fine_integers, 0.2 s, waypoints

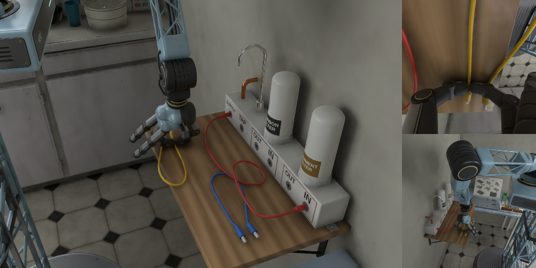R 449 155 883, -4 21 -98, -100 -8 3, 1, tips 0 -13 156, 30 123 158, 0 11 159, -30 124 157. Camera 329 -821 1649, 16 78 -60, 98 -20 0
44922,15462,88311,-22033,20397,2665,64,0,-1289,15647,3034,12318,15843,0,1105,15920,-3034,12443,15668

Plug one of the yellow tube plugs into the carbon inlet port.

44803,15547,87780,-22021,20407,2721,0,0,611,14347,3034,11718,16343,0,-2195,13420,-3034,11743,16168
